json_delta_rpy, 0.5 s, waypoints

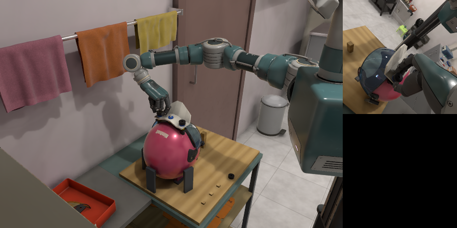R 538 -327 1085, 1 1 -100, -96 27 -1, 26, tips 15 27 124, 24 67 125, 7 68 125, -9 40 66, -21 39 60. Base. Camera 330 646 1639, 14 -86 -50, -99 -16 0

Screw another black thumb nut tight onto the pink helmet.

{"arm": {"position": {"x": -1.1, "y": -0.4, "z": -0.7}, "rotation": {"roll": 0.1, "pitch": -0.1, "yaw": -29.6}, "grip": 0.04, "thumb": {"thumb_x": 3.4, "thumb_y": 30.5, "thumb_z": -11.6}, "index": {"index_x": -2.6, "index_y": -16.3, "index_z": -5.4}, "middle": {"middle_x": -1.5, "middle_y": -15.6, "middle_z": -6.5}, "ring": {"ring_x": 0.0, "ring_y": 0.0, "ring_z": -2.5}, "little": {"little_x": 0.0, "little_y": 0.0, "little_z": -2.0}}, "base": {"forward": 0.1, "left": 0.0, "turn_left": 0.0}}
